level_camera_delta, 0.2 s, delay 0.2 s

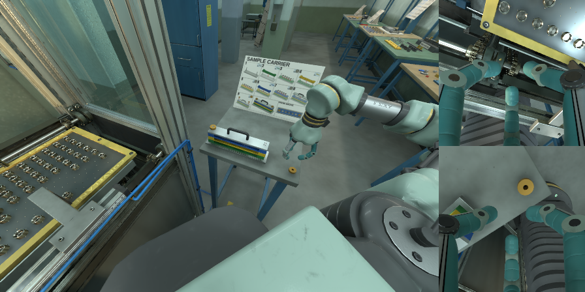R 280 426 357, -1 100 0, -4 0 -100, 40, tips 0 -28 146, 24 14 146, -24 14 146. L -566 306 -1, 0 100 0, -47 0 88, 32, tips 0 24 147, 21 -12 147, -20 -12 147. Base. Head -27 47. Camera 532, 0 73 68, 100 0 0

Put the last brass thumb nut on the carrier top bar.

R528554483499480500501t500500500i500500500m500501500 L500500500500500500499i500500500m501501499 B500500500
